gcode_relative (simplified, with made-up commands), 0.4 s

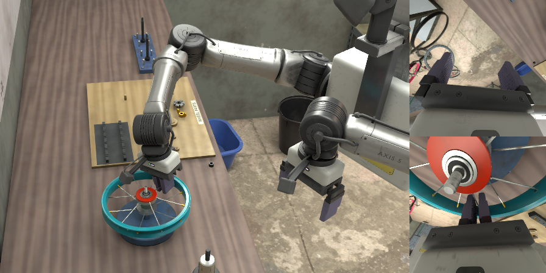R 561 -242 934, -13 12 -98, 25 -96 -15, 8. L 500 135 1140, 0 0 -100, 0 -100 0, 94. Base. Camera 1157 561 1830, -54 -60 -60, -77 64 5

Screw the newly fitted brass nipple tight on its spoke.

T1 G91 G1 X0.0 Y1.4 Z0.7 A-37.9 B-11.1 C-5.4 S0.4
